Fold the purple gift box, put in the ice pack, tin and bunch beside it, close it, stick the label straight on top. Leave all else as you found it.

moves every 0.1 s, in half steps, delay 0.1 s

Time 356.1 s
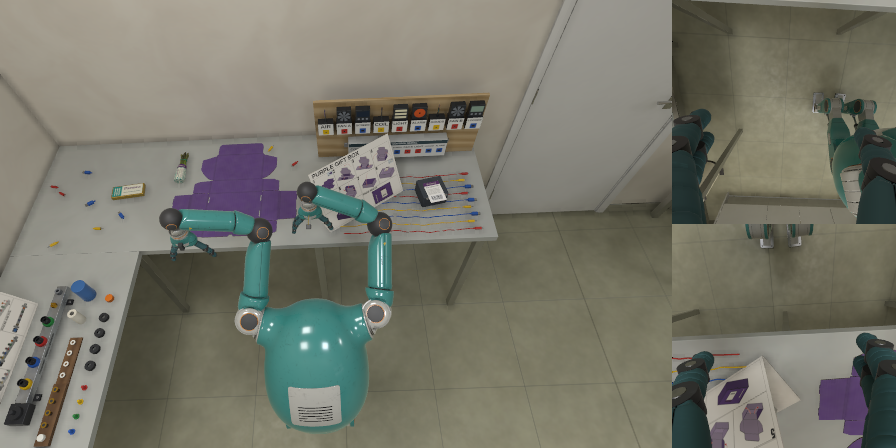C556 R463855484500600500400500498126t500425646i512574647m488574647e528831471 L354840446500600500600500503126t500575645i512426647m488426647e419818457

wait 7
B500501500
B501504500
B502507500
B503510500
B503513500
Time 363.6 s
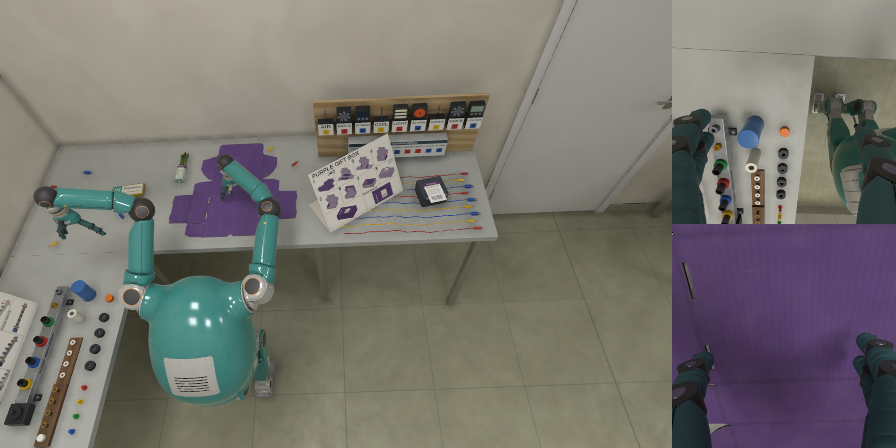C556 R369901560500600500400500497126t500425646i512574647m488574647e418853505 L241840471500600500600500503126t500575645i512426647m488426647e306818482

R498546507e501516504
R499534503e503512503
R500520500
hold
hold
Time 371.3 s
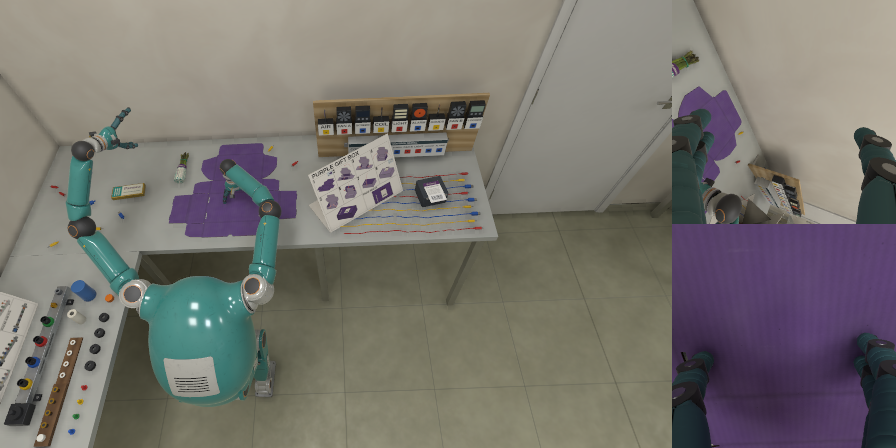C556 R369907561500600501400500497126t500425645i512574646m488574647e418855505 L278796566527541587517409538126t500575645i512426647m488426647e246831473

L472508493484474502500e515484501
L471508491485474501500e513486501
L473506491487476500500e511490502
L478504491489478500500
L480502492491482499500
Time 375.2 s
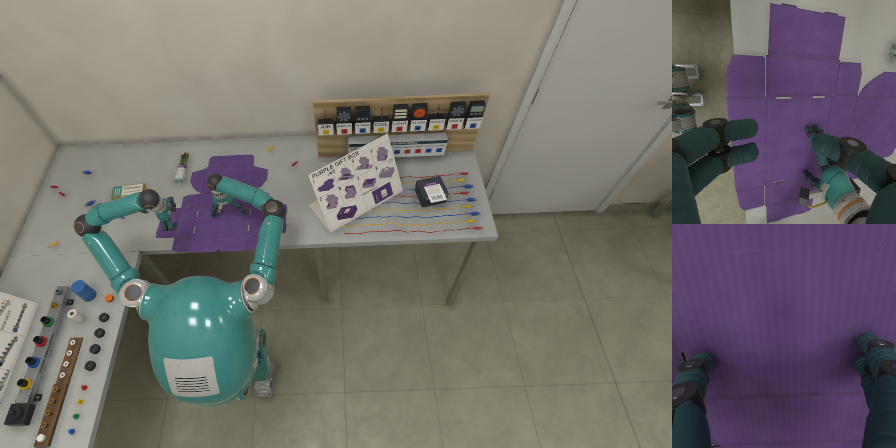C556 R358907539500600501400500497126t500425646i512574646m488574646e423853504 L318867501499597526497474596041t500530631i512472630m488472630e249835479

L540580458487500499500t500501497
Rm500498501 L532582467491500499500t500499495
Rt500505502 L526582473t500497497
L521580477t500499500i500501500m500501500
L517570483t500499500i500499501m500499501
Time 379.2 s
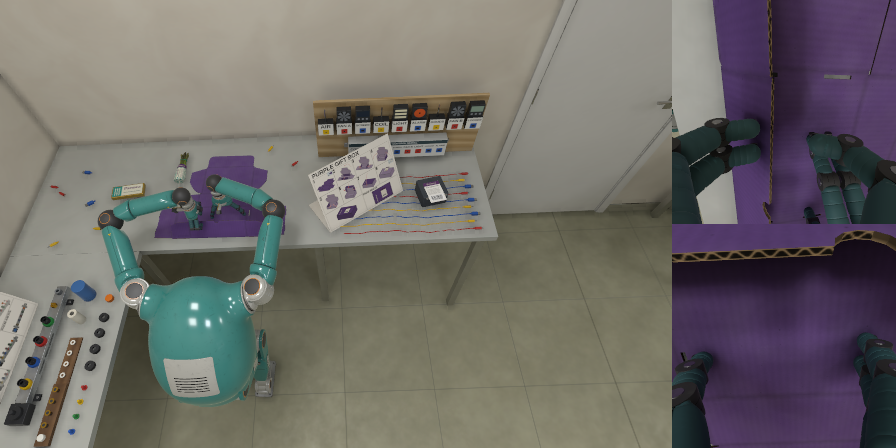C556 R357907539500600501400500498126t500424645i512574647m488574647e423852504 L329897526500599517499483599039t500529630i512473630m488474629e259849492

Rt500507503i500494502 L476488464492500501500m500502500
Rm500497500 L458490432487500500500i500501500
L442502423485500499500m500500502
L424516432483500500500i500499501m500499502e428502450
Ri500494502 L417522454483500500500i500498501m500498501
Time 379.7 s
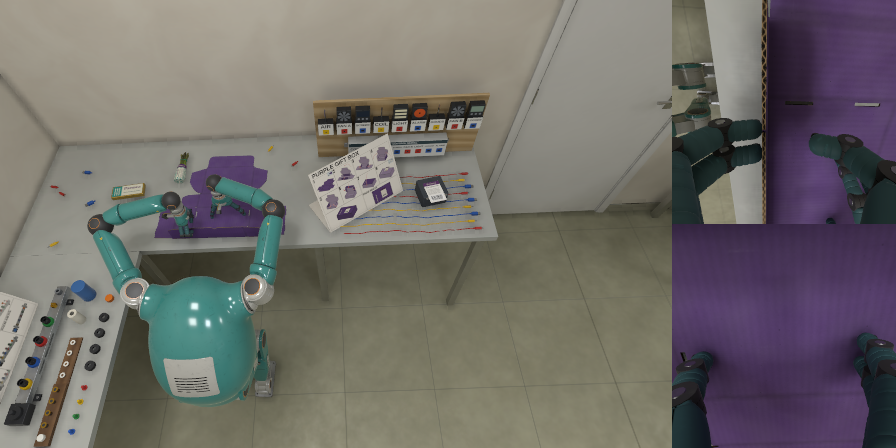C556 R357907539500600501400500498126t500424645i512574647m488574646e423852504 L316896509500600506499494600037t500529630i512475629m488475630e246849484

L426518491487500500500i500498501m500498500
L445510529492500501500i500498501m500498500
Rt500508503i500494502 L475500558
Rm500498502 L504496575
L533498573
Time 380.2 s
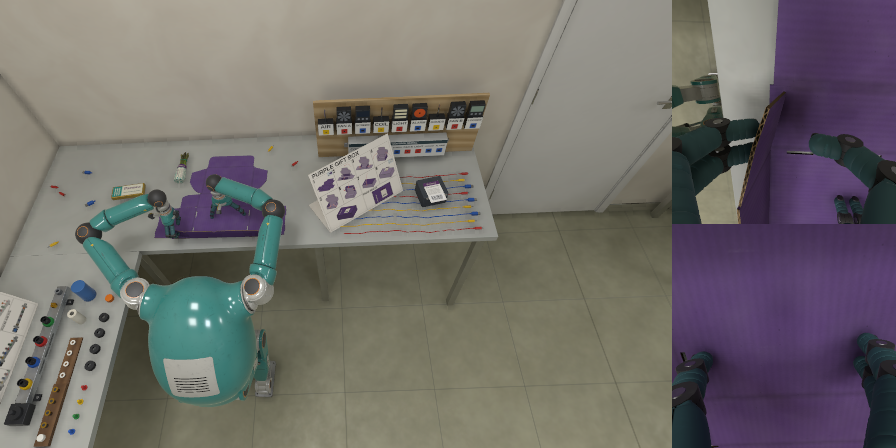C556 R357907539500600501400500498126t500424645i512574646m488574646e422852504 L305897517500600500499500600040t500529630i512473631m488471631e241852481

L551500564
L565500555
Rm500497501 L572502544e568492541
L579502522m500505499
R501536497 L571502497m500503499
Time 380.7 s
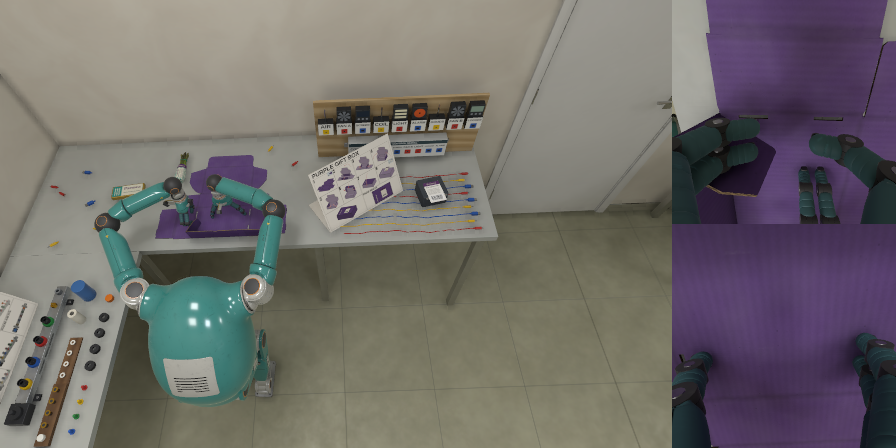C556 R357907540499600501400499497126t500424645i512573647m488574647e423852504 L322897529500600499499501600040t500529630i512473631m488472631e258851493

Rt500509504 L550504469m500502499
L533506451
L517508447
Ri500495502 L507508455m500499500
L502506476
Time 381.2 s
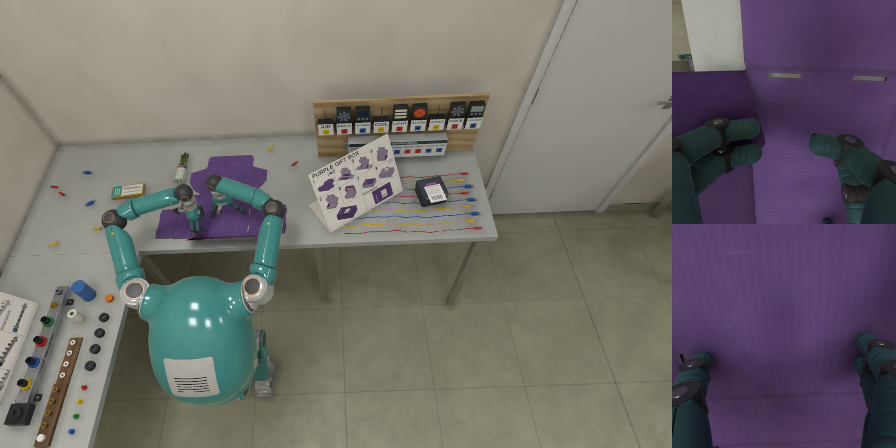C556 R357907540500600501400500497126t500424646i512573646m488574647e423852504 L330898517500600500499500600039t500529630i512473631m488474630e260850493

Ri500496502 Lm500498501
Rm500498501
Lm500498501
Rt500508503 L497500510m500498501
L492492531m500498501
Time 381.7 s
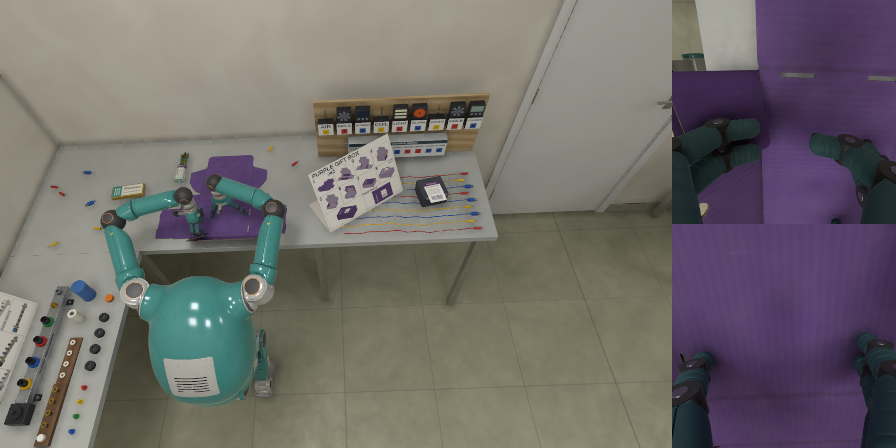C556 R358907540500600501400500497126t500425646i512574647m488574647e423852504 L330898516500600500499500600039t500529630i512473631m488473631e260851493

Ri500496502 L485482550500496500500
L469470560500490500500m500499500
R499536498 L452460560500480500500
Rm500498500 L435456550498466501500
Rt500507502 L426460536494452500500m500501500
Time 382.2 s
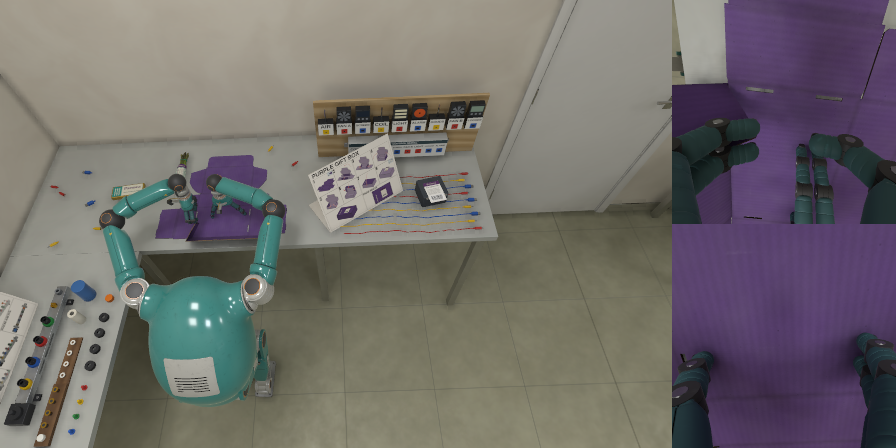C556 R358907540500600501400500497126t500425646i512574647m488574647e423852504 L320889530500600499483501599040t500529630i512473631m488471631e259848492

L431472526492442496500
Rm500499501 L443486523492438496500
L455504529492438496500e483498489
L466520540492438496500e492504496
Rt500508503 L477534553494438496500e502512506
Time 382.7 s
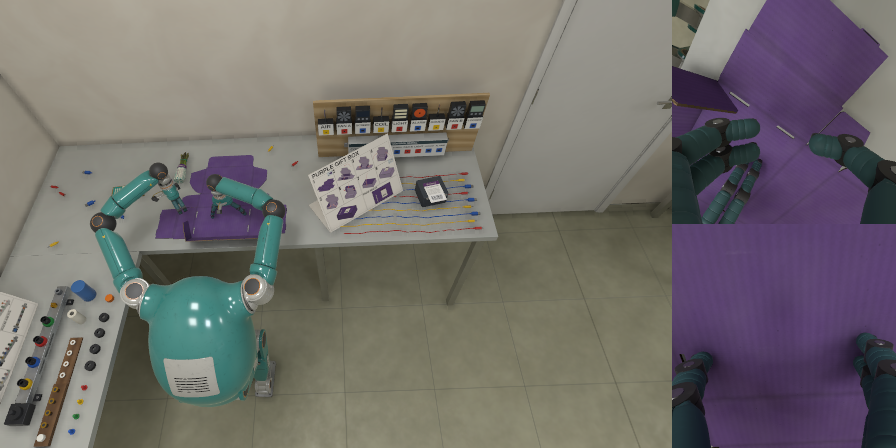C556 R358907540499600501400499497126t500424645i512574647m488574647e423852504 L305886537507600493432510573040t500529630i512473631m488472631e253847488

L484546561496438495500
L486552565499438496500
L486554565499438496500
L488554566499440496500
Ri500497501 L489554564499444496500
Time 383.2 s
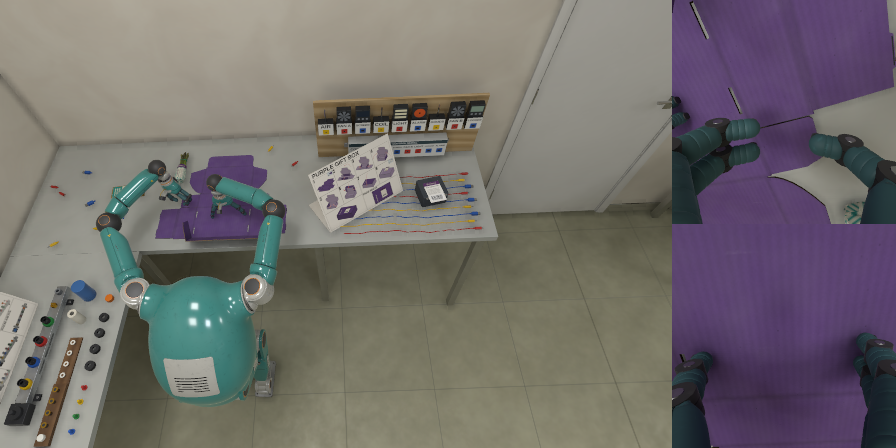C556 R358907540499600501400499497126t500424645i512574647m488574647e423852504 L302899554515599497404515523040t500529630i512473631m488472631e257854492

L491550550499454496500
Rt500509503m500499500 L494544536500466496500
Rt500509504 L496538518
L498530507500496500500
hold
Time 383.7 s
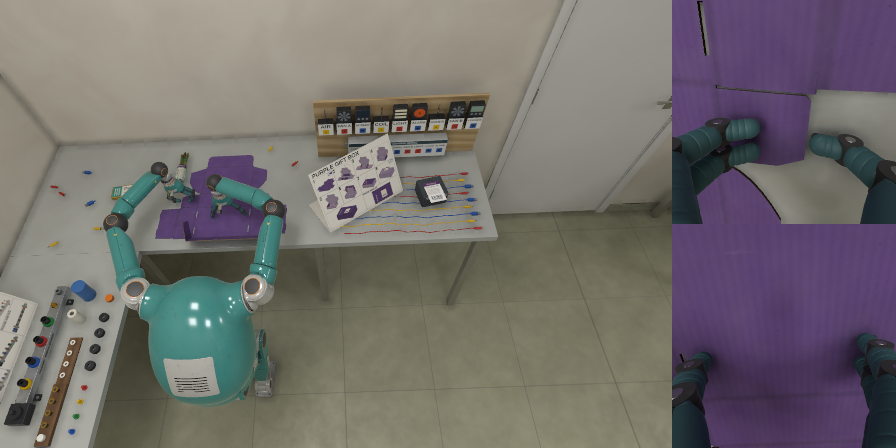C556 R358907540500600501400500497126t500424645i512574647m488574646e423852504 L300909561517598501402517497039t500529629i512473631m488472631e258859495

L501514504
hold
L501512502t500501502
Ri500497502
Rm500499501
L503512503t500501503
L510510505
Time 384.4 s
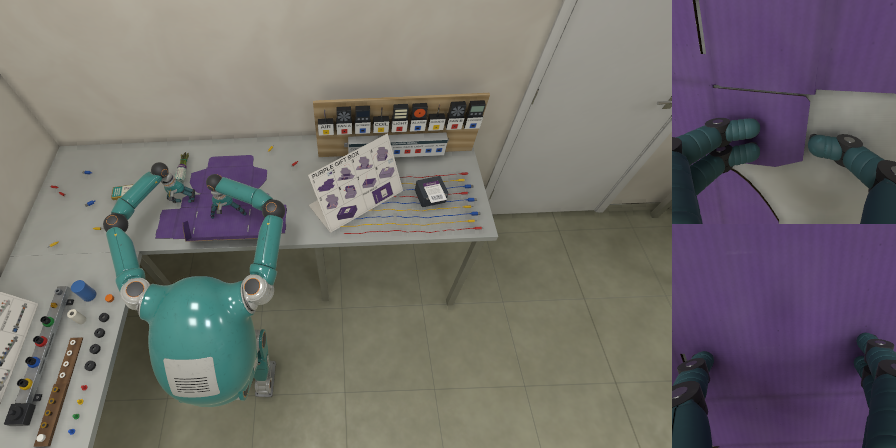C556 R358907540500600501400500497126t500425646i512574647m488574646e423852504 L300909561517599501401517497039t500528628i512473631m488472631e259859495

L517508506t500502503
Ri500497501 L521508505
Rt500508503 L521508505
L517506505t500498502
L514498503t500495502
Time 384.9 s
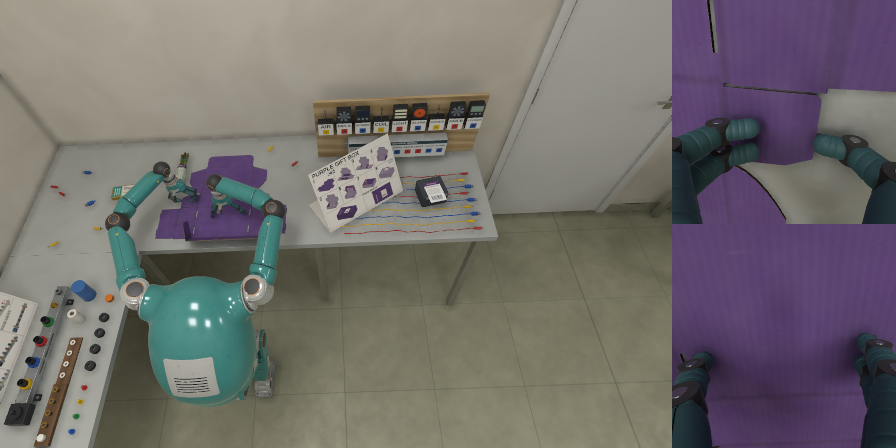C556 R358907540500600501400500497126t500424646i512574647m488574647e423852504 L303908562516599500401516496044t500534630i512473631m488472631e261858496

L514486503t500493501
L517472505t500491499
Rt500508503m500499500 L523456504t500489497
L534452505t500487496
Ri500498501 L546454504t500486495
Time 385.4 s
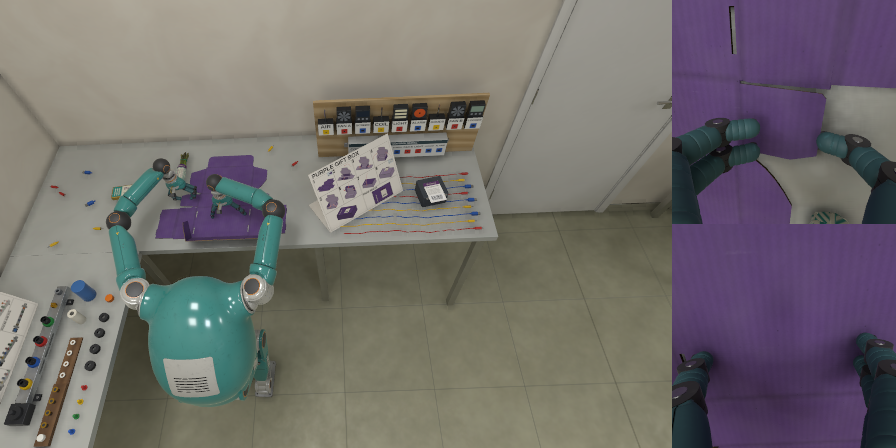C556 R357907540500600501400500497126t500424645i512574647m488574647e423852504 L304901562516599500401516496047t500537634i512473631m488472631e264855496

L555460505t500485494
L565470504t500484494
L568484505t500486496
Ri500498500 L563498504t500492499
R500536500 L555502505t500498502
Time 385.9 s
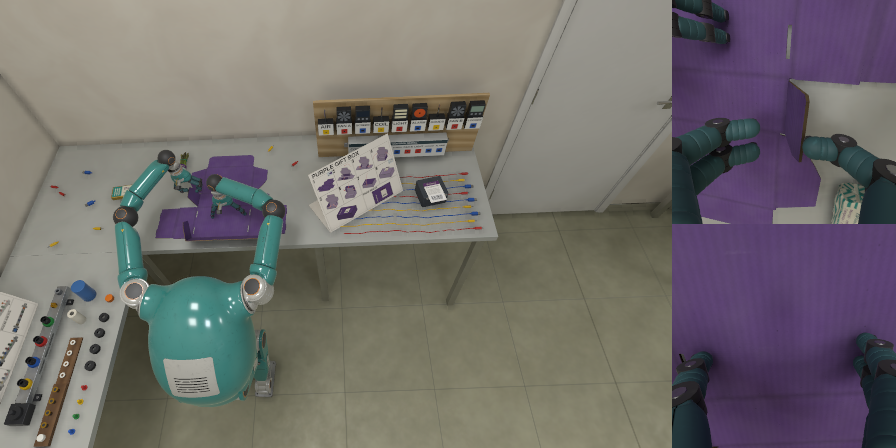C556 R358907540500600501400500498126t500424645i512574647m488574646e423852504 L318890562517599500401517497030t500520624i512473631m488472631e275850499

L548506504t500502504
Rm500500501 L546512504500500496500t500505504
L549522505500500489500t500507504
Ri500497502 L549534505499500479500t500508504
Rm500499500 L540536504500502472500t500507503
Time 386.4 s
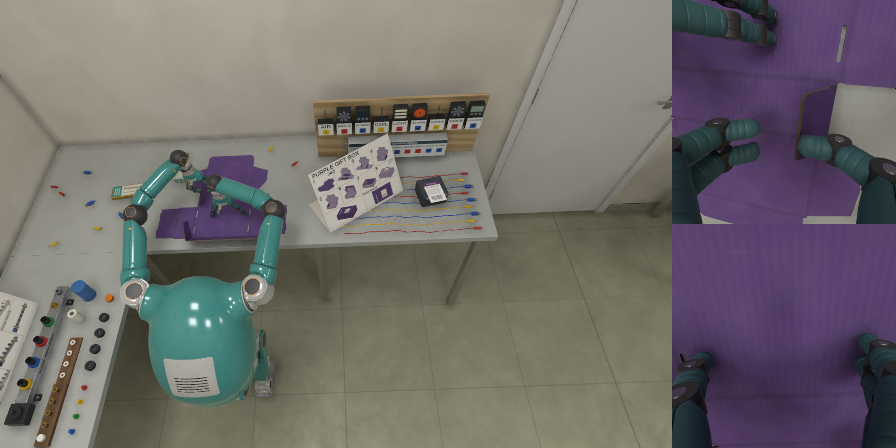C556 R358907540500600501400500498126t500424645i512574646m488574647e423852504 L331893563522597500403522497034t500523628i512473631m488472631e281853501

L529532502501502468500t500506502
L520532503500500466500t500505501
L514530503501500468500
L508526504500500470500t500502500
L503522503499500475500
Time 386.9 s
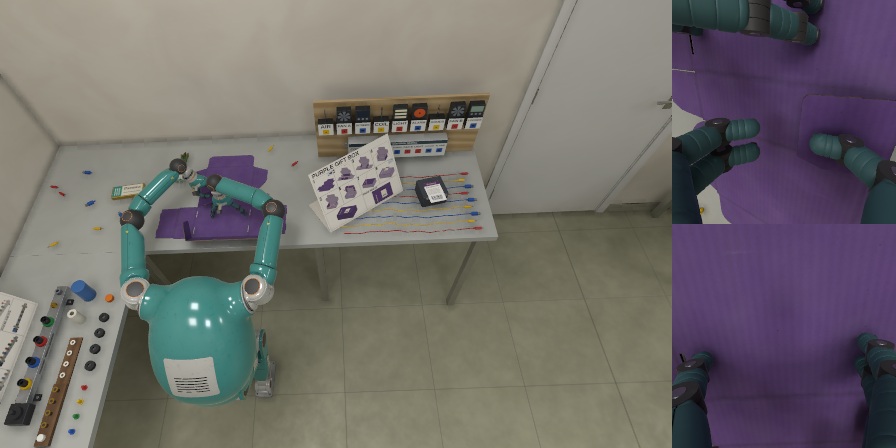C556 R358907540500600501400500498126t500424645i512574646m488574646e423852504 L339901563549587501413549498041t500531631i512473631m488472631e270864500

L501514504499500485500t500500499
hold
L503514503499500498500t500499500
Rm500499501 Lt500499500
hold
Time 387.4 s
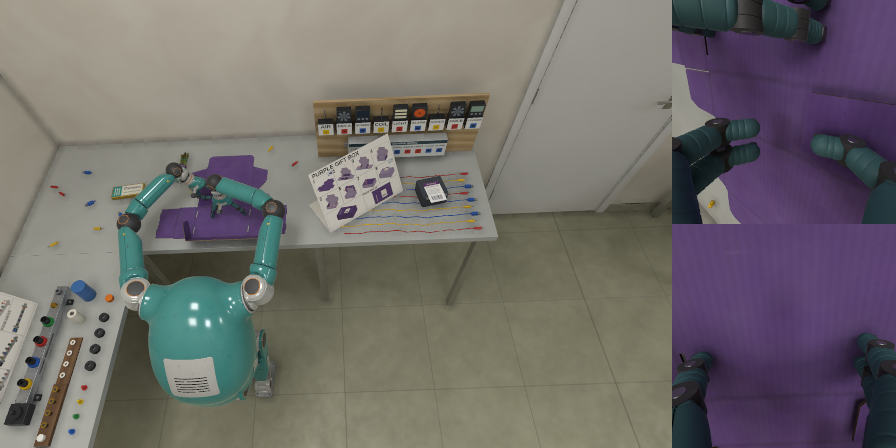C556 R358907540500600501400500497126t500424645i512574646m488574646e423852504 L339901563556582502418557498041t500530629i512473631m488472631e268865499

L503508503499500503500t500499501
R499540498 L500496504497500516500t500499501
R499542498 L491474503498500529500t500499501
L470446505499500543500t500499500
Rt500509503 L444432499498500548500
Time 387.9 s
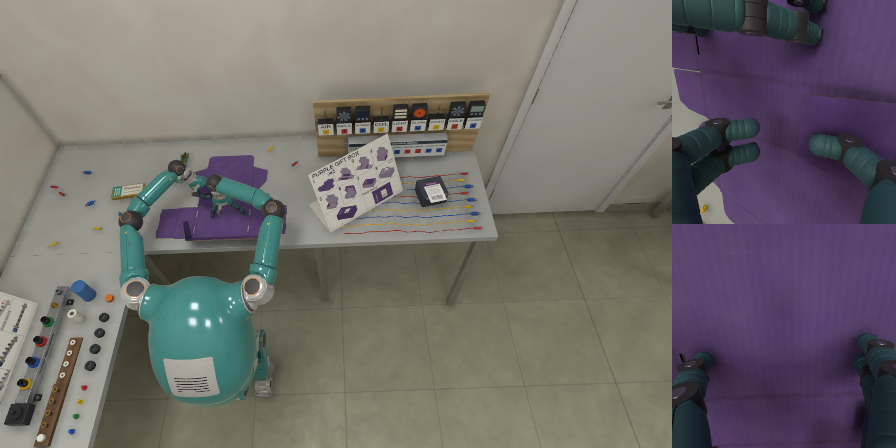C556 R358907540500600501400500497126t500424645i512574646m488574647e423852504 L337898563543590501410543497039t500529630i512473631m488472631e275857500

L421440489499500537500
L402462477498500524500
R497542499i500497502m500498500 L394486462499500513500e412478464
L397506451498500507500e396488455
L402522442
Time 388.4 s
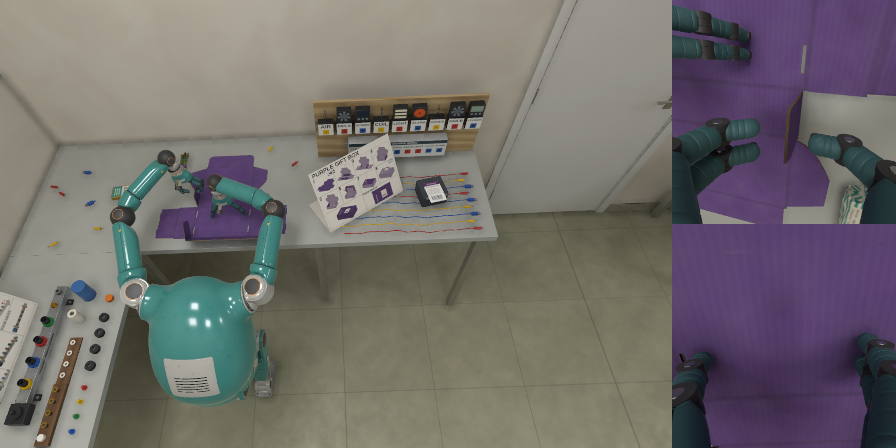C556 R358907540499600501400499497126t500424645i512574647m488574647e423852504 L313887555518598501402518497039t500529630i512473631m488472631e261848493

L407532438
L408536436
Rt500510504m500499501 L413538436
Ri500498501 L418546441
L430556449
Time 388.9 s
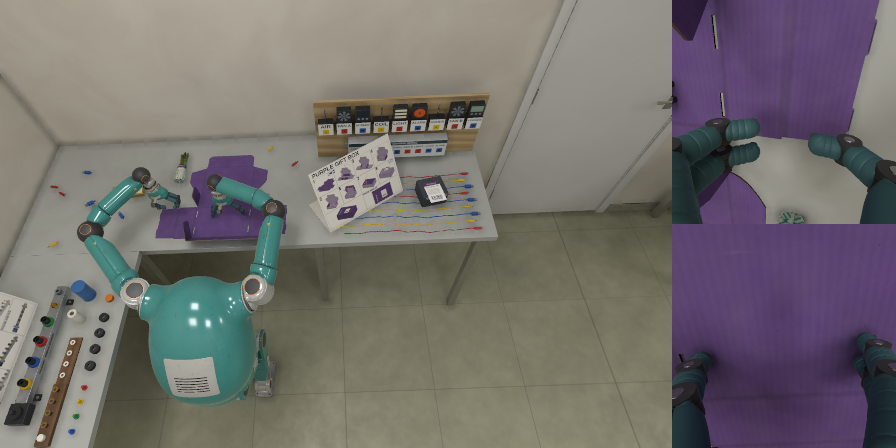C556 R358907540499600501400499497126t500424645i512574647m488574646e423853504 L288895537517598501402518497039t500529630i512473631m488472631e235852474

Rt500511504 L454560468
L476558487
Ri500498500 L491548499
L496534501
hold
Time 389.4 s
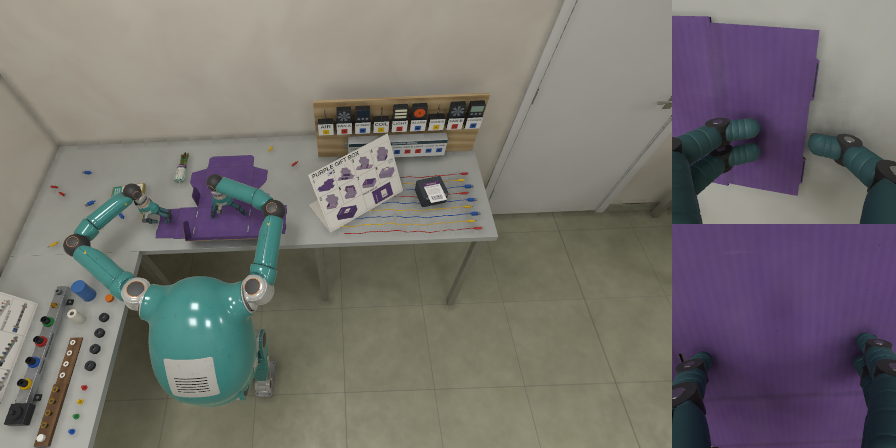C556 R358907540499600501400500497126t500424645i512574647m488574647e423852504 L279909530517598501402517497039t500529630i512473631m488472631e229855468

L500508504
Lt500501501
Lt500502501
Rt500512504 L504508505
L512506508
R497542499 L521506511t500502502
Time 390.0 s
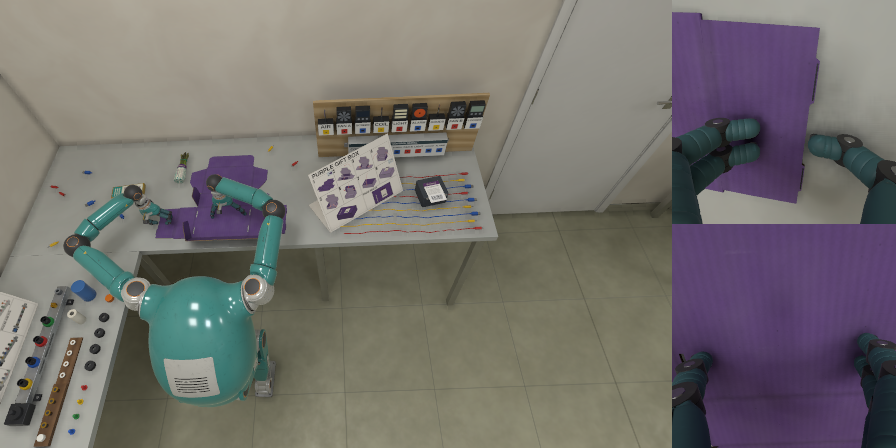C556 R358907540500600501400500497126t500424645i512574646m488574646e423852504 L280909530517599501401517497039t500529628i512473631m488472631e229856468

R496542500i500497502 L523506511
Rm500498501 L522506509
L520504508t500496502
R495542498t500513505 L516500509t500493501
L515492507t500490500
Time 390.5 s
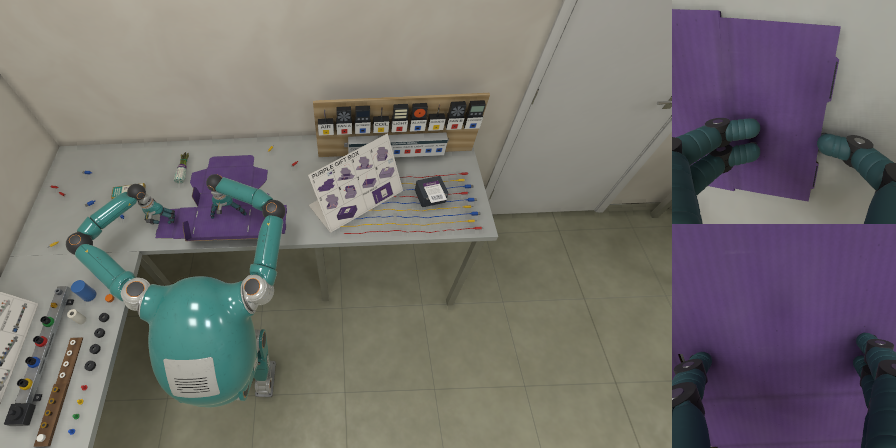C556 R357907540499600501400499497126t500423645i512574647m488574647e423853504 L283908530516599500401516496048t500537632i512473631m488472631e231855471

Rt500514505i500498501 L515484507t500488499
L518472508t500485497e508486505
Rm500499500 L522464509t500483495e512482508
R497542499t500515505i500499501 L531462508t500481494
L538466510t500480493
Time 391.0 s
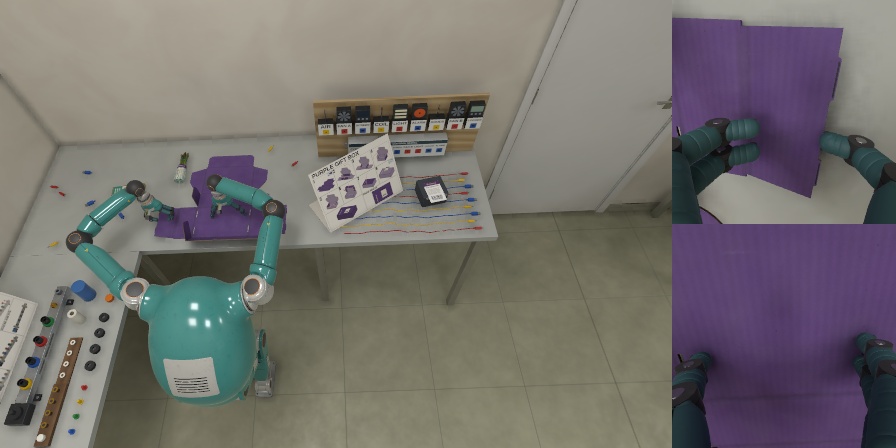C556 R357907540499600501400499497126t500423645i512573647m488573647e423852504 L284900531516599500401516496049t500539633i512473631m488472631e232852471

R499542498 L544472509t500478491
L546480509t500477491
Rt500515505i500499500m500500501 Lt500477491
L524512508t500483495
Lt500493502
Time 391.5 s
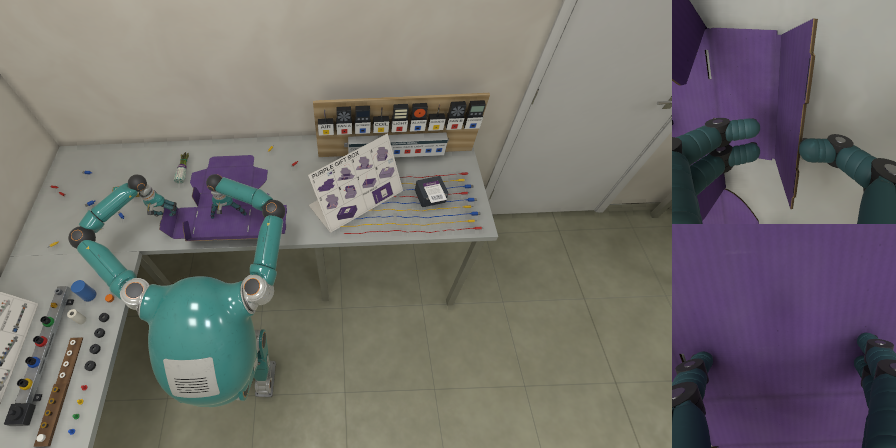C556 R358907540500600501400500497126t500425645i512575646m488575647e423852504 L290894531516599501401516497025t500515619i512473631m488472631e235850474

Rt500514505 Lt500499504
Ri500497501 Lt500504506
Rm500498500 Lt500508508
Rt500514505m500497500 L494510507t500511510
Ri500496502 L472504506498502501500t500512511
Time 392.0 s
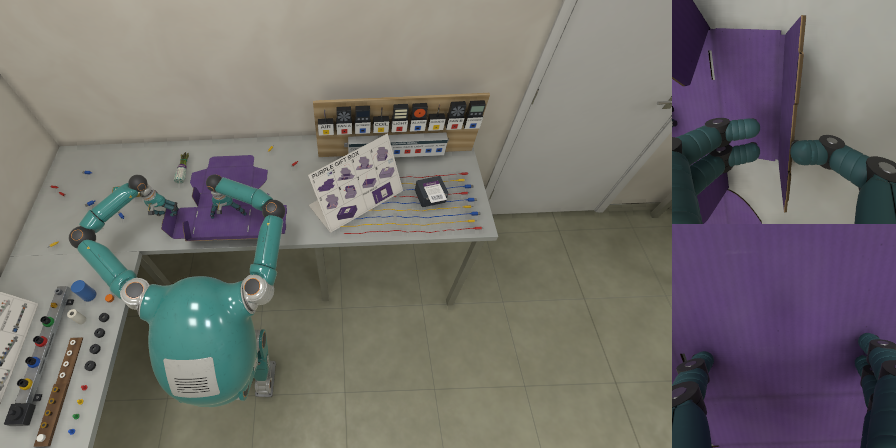C556 R358907540500600501400500497126t500425645i512575646m488575646e423852504 L290894531517599501402517497027t500517621i512473631m488472631e235850474

Rm500497501 L455514504t500512511
L449540502t500513509
L456558501t500506502
L480566503t500501499
Rm500497502 L510556505t500498497
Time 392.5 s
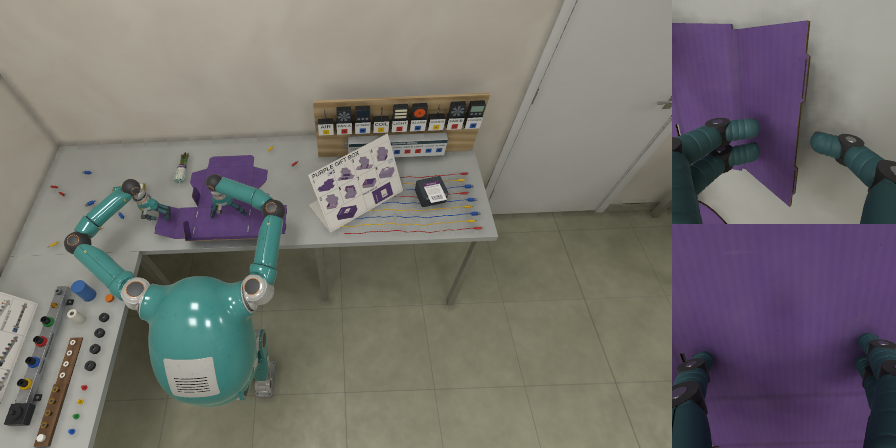C556 R358907540500600501400500497126t500425646i512575646m488575646e423852504 L280904530517599500401517498041t500531631i512473631m488472631e230854469

Ri500495503 L540532504
Rm500496502 L555504505
Rt500514505 L555476505e524486523
Ri500495502 L551454505e524476519
L544436505
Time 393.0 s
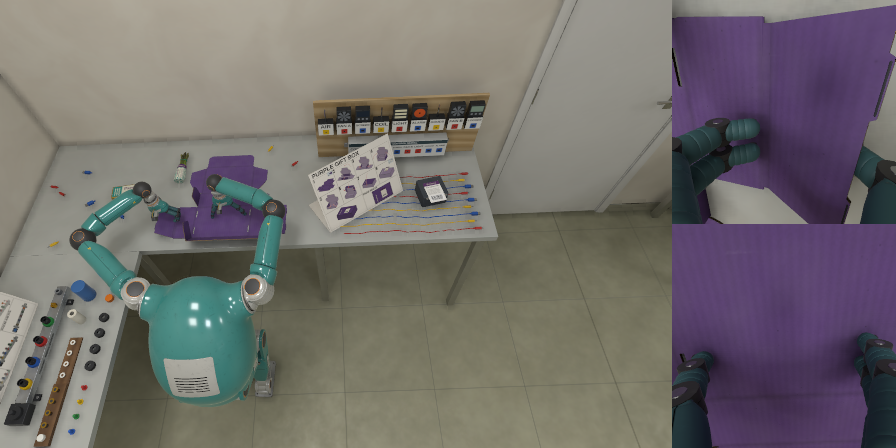C556 R358907540500600501400500497126t500425646i512574647m488574647e423852504 L293902531517599500401517498040t500529630i512473631m488473631e235853475

L545428507
Rt500514505 L553434506
L562442507
L570452506t500498499
L579464505
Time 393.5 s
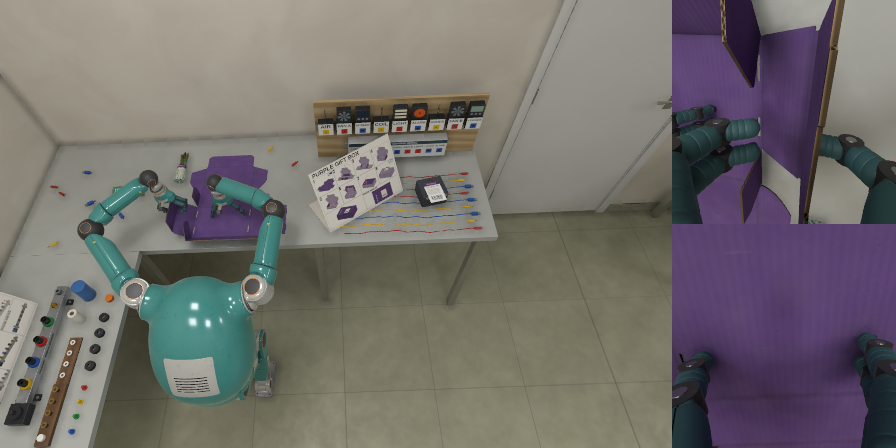C556 R358907540500600501400500497126t500424646i512574647m488574647e423852504 L308885531517599500401517498040t500530630i512473631m488473631e246846482

L583478506
Ri500495501 L581490506
Rt500513504m500496501 L568500505t500498500e546486521
L549504505
hold
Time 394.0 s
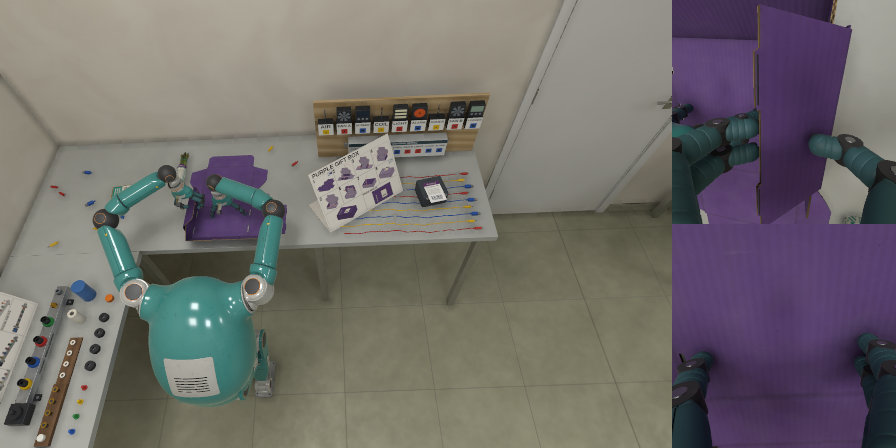C556 R357907540500600501400500497126t500424645i512574646m488574646e423852504 L328881531517599500401517498039t500529629i512473631m488473631e259842490

L504504505
Rt500514505m500496502
Ri500494503
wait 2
L498506505t500500501
Lt500501500
Lt500501500
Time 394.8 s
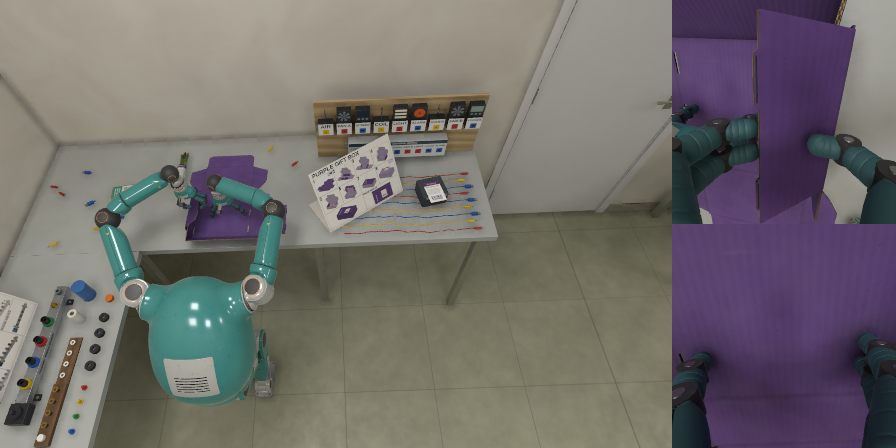C556 R357907540500600501400500497126t500424645i512574646m488574646e423852504 L328881531517599500401517498038t500528629i512473631m488473631e260842490

L500504506
Rt500515505
Rt500501500i500499500m500499500
Rm500499500 Lt500500501
Rm500500501
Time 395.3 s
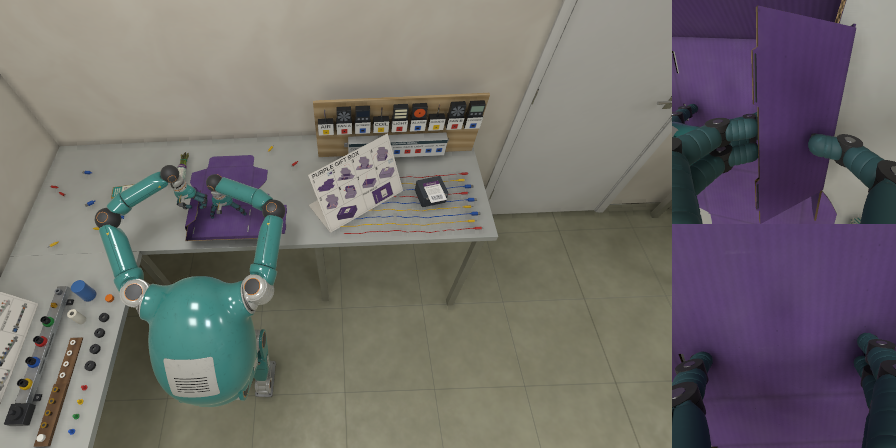C556 R357907540499600501400499497126t500423644i512574646m488574646e423852504 L328881532517599500401517498039t500529629i512473631m488473631e260842490

Rm500500501
Lt500501501
Ri500500501 L500504504
hold
Rt500503502m500500499
Rt500504502
Rt500508502i500497500m500497499 L498502505t500504501i500496500m500497500
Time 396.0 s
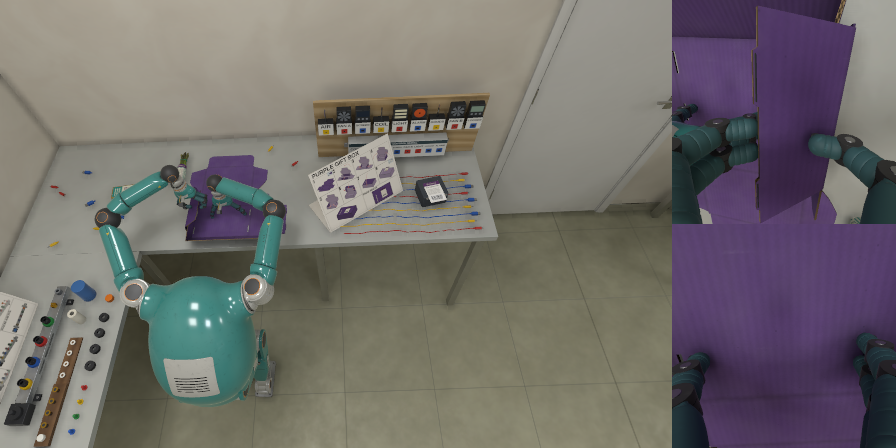C556 R357907540499600501400499497126t500422644i512574647m488574647e423852504 L328881532517599500401517498039t500529629i512473631m488473631e260842490

Rt500515501i500488500m500489500 L491482503t500510506i500488509m500488509
Rm500487500 L481456505t500519514i500482515m500482515
Rt500518503i500485502m500484502 L470438507501500504500t500532513i500478513m500477513
R504536499t500520505i500481503m500481503 L465434509500500511500t500535507i500474507m500474507
R506520498t500521505i500480503m500480503 L470446511499500520500t500527501i500483502m500483502
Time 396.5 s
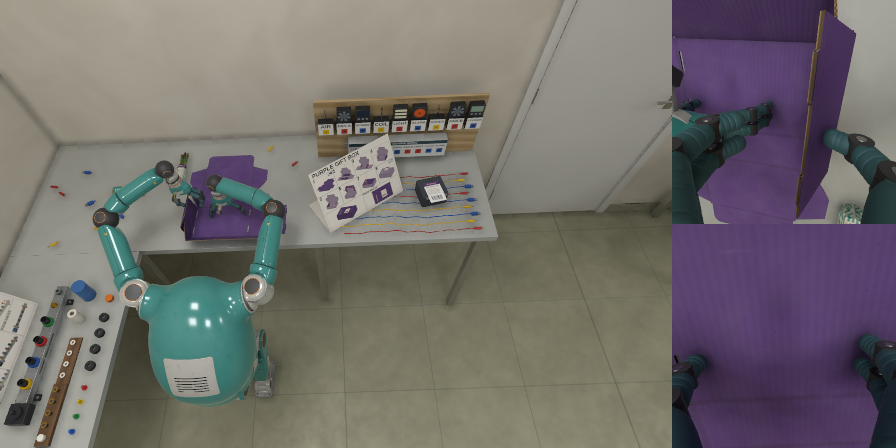C556 R357908540499600501400499497126t500421641i512573643m488572643e423853504 L323871532515599501401515498088t500556644i512451645m488450645e261837488

R508500499t500521505i500480503m500480503 L481466513499500526500t500508500i500487500m500487500
R508478499t500518504i500481503m500481503 L500488511501500519500t500497501i500494500
R508454497499498498500t500512502i500484502m500483502 L516504503501500508500m500497500e523482500
R528436483502482499500i500486498m500486497 L522512496t500496501e516482496
R558434468500464500500t500504500i500488494m500488493 L526512495
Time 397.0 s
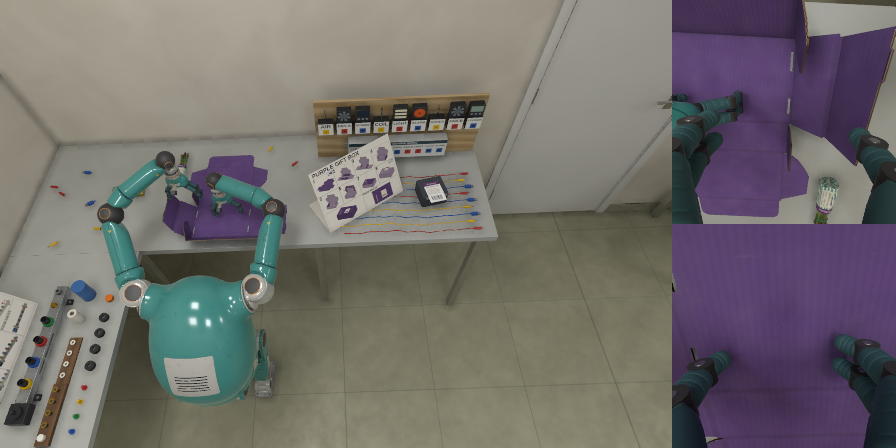C556 R359900539501600500400501494088t500444646i512549647m488548647e425849502 L321865534501600500400501498117t500568645i512434646m488434646e268831488

R580442458500452500500t500505500i500487488m500487486 L529514498
R589454452500446500500t500508499i500488486m500489487e587480464 L532518499
R588460448498442501500t500511496i500490490m500491491e587484457 L534522500
R585460447497440499500t500512492i500497495m500497496 L536524499
R574472445499438498500t500511489i500498499m500497499 L536528499
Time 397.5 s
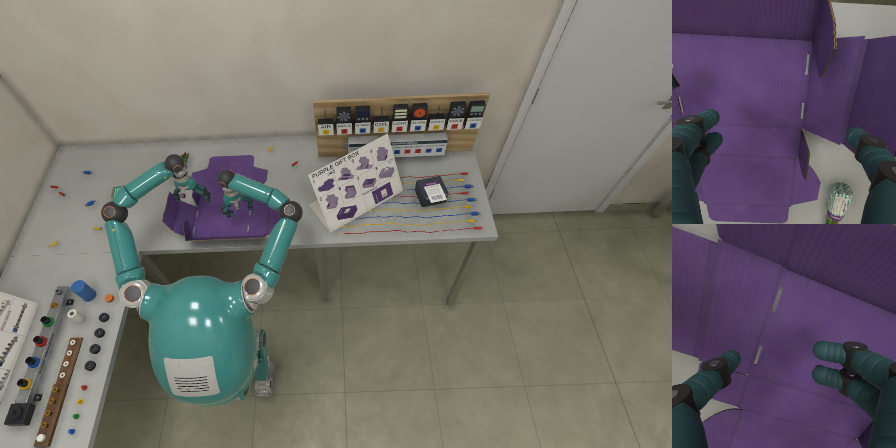C556 R381886526500600500414500448058t500455644i512530631m488530631e448844492 L330870533501600500400501498116t500567646i512434646m488434646e273832491

R558488442500434500500t500513487i500498500 L534532500
R540504441497432499500t500511492i500498499 L530540502
R529512440497432499500t500509500i500492497m500493498e542506470 L526548501
R523516442500432500500t500496503i500499500m500500501 L519556499
R522520443500434500500t500498498i500501501m500501500 L513558500
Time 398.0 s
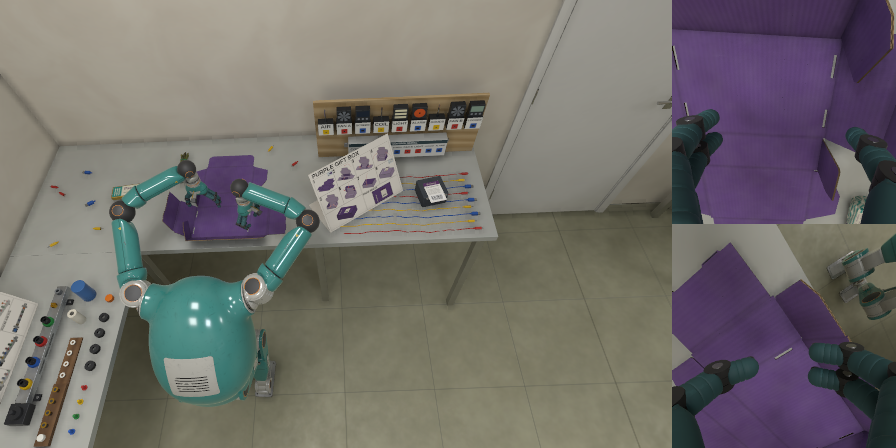C556 R394885510500600501461501408036t500472632i512525629m488525630e462846483 L338881534501600500400501498116t500567646i512434646m488434646e277837494

R518534451497442499500t500498497 L511560500
R514550463497452499500t500505497i500496499m500496499 L511560500
R508556480498472501500t500499499i500501500m500501500 L510558498
R502554495t500501499 L508554499
R500534500 L506548500
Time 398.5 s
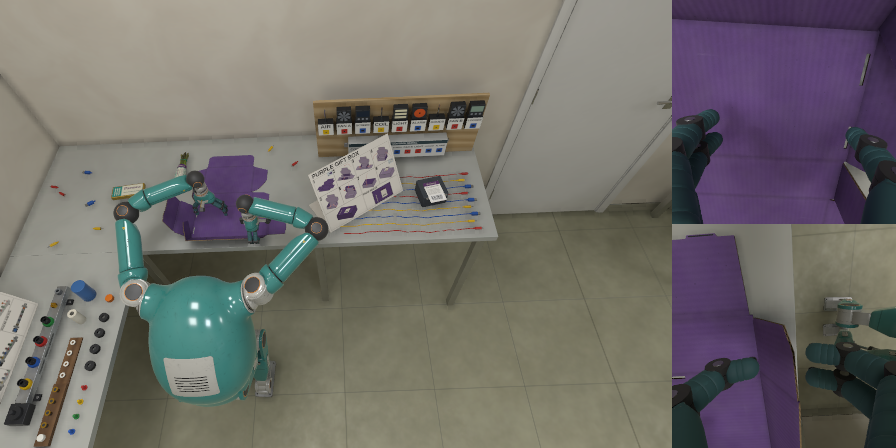C556 R398897500500600500503500400038t500470630i512526630m488526630e468852479 L341896533501600500400501498116t500567646i512434646m488434646e277844497

R498512501500500500500 L504542500
Rt500501500 L504536499
R500500500 L502528499
L500526500
L500528500
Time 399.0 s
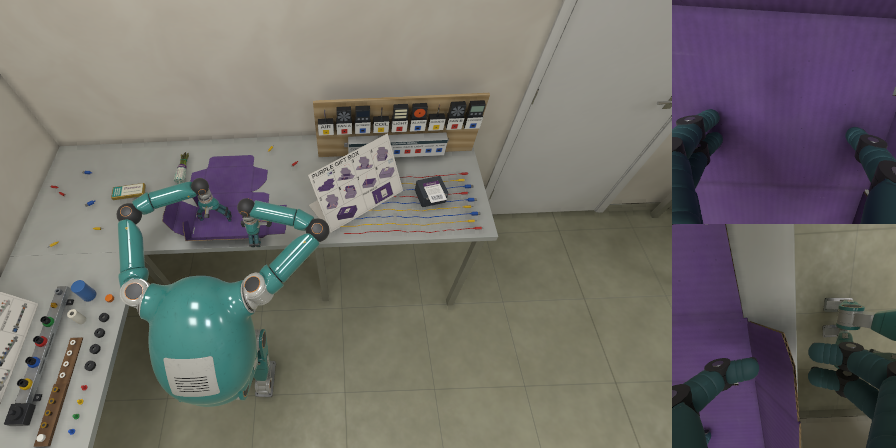C556 R398899500500600500503500400039t500471629i512528630m488528630e468853479 L343905533501600501400501497117t500568645i512434646m488434646e277847498

L498530501
Lm500499500
Lt500498501
hold
Lt500497501m500498500
hold
R500502504
R500502506 Lm500498500
Lt500497501
Lt500496502
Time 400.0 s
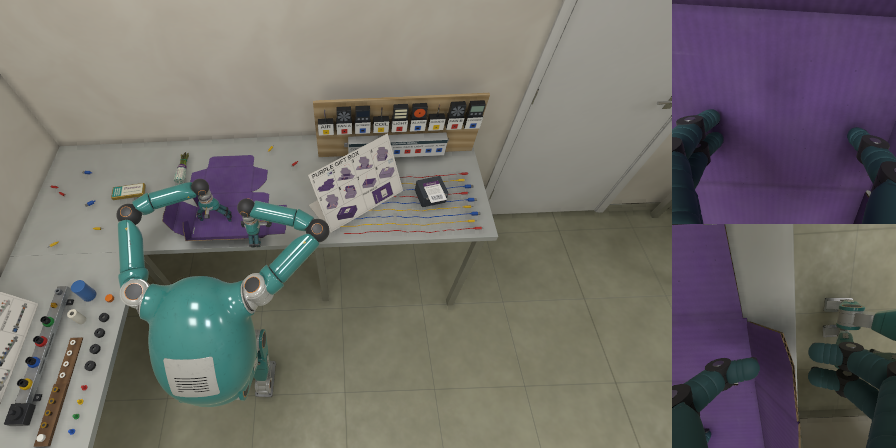C556 R398900500500600500503500400039t500471629i512528630m488528630e468853479 L343905533501600501400501497117t500568645i512434646m488435647e277847498

Lm500497500
hold
R499500515e496494501 L498532501i500499501
R499500537 L498534501
R500498558 L498536501t500496502
R504494569 Lm500501500
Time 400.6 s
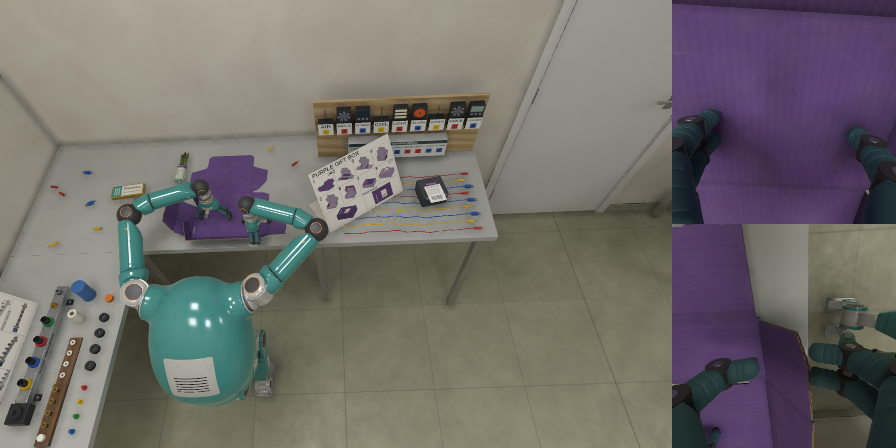C556 R398899507500600500503500400040t500471629i512528630m488528630e466853481 L343905533501600501400501497118t500568645i512434647m488432647e277847498

R500492575 Lt500495501i500499500
R485492574m500499500
R468496569 Lt500494501
R452498560m500498500e445496542
R439500548e442492539 Lm500501500
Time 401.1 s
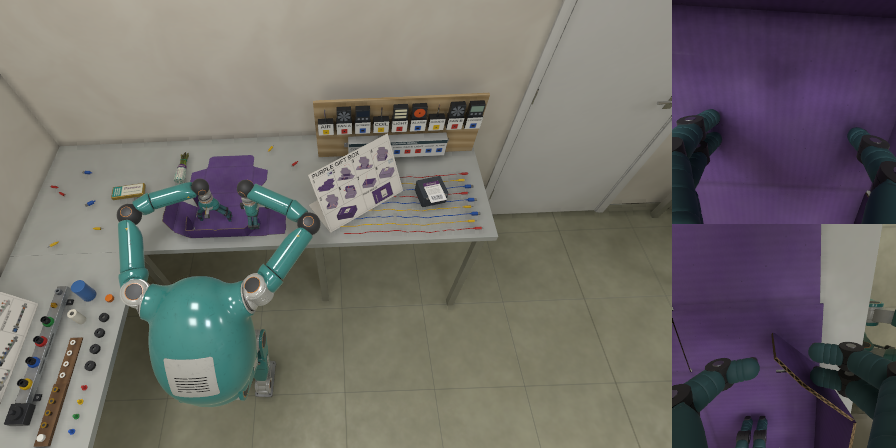C556 R392897525500600499503499400040t500471629i512528630m488529631e456854491 L343905533501600501400501497118t500568645i512434647m488433647e277847498

R433500538m500497500
R432502525 Lt500493502
R434502505
R446504481
R465506462
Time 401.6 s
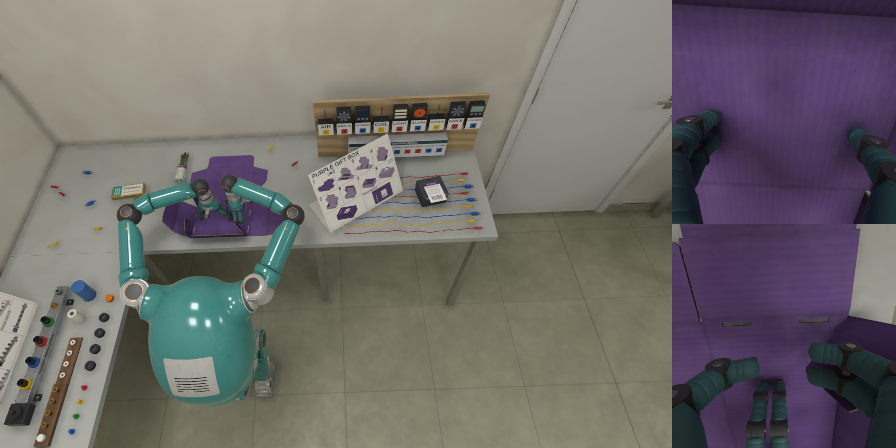C556 R375897528500600500503500400039t500471629i512528630m488527631e441853499 L343906533501600501400501497118t500568645i512434646m488433646e277847498

R480508452m500500499 Lt500493503
R490510450 Lm500502501
R497510463m500501500 Lt500492503
R498506484m500502500
Lm500502500
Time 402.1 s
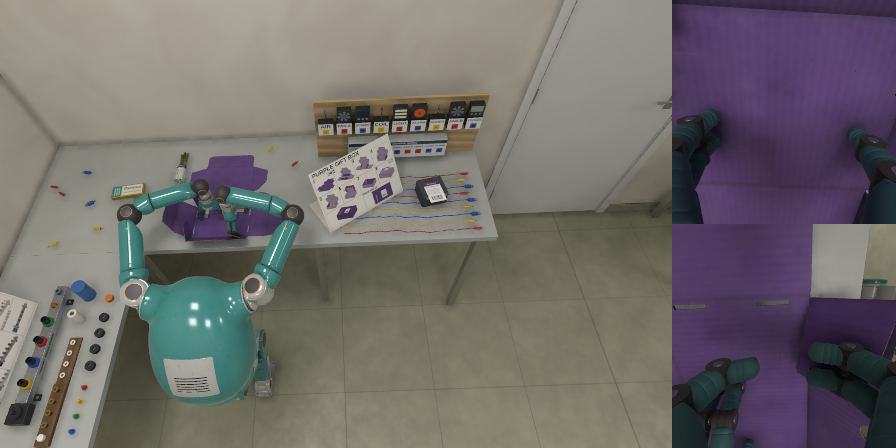C556 R372899517500600500502500400038t500471630i512528630m488526630e442854498 L343905533500600501400501497117t500568646i512434646m488433647e277847498

Rm500502500
R501502504m500502501 Lt500492502
Rm500502501e501492497
hold
Lt500492502
